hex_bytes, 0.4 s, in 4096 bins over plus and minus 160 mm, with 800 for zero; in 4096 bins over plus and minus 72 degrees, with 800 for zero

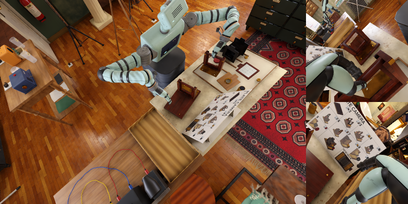R -88 781 377, 0 100 0, 77 0 -64, 81, tips 13 -10 103, 18 89 104, 3 90 105. L 285 842 710, 0 100 0, 66 0 75, 4, tips 13 -30 104, 19 -47 105, 8 -46 104. Base. Camera 1037, -18 89 41, 98 20 0

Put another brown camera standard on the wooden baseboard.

79D7F28257FE80D80000080080080080080080080080080080C7A47F27F37FF800FFF80080080080080080080080080080D56F805
